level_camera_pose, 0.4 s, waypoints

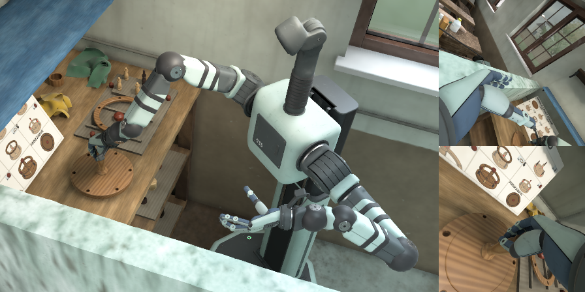R -284 1445 1317, -1 100 1, -78 -1 62, 5, tips 25 34 100, 20 49 103, 5 55 105, -8 36 47. L 145 1108 878, -80 -10 59, 60 -25 76, 81, tips 13 10 103, 18 -89 104, 3 -89 105, -11 -90 102. Base. Camera 1553, 7 72 70, 100 -9 0
R429861579499600501422499562005t500500500i500500500m500500500r500500500 L536777469420490559560475576081t500500500i500500500m500500500r500500500 B500500500

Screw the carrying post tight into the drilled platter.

R430862579500600501422499562051t484470503i500519502m500512500r500498507
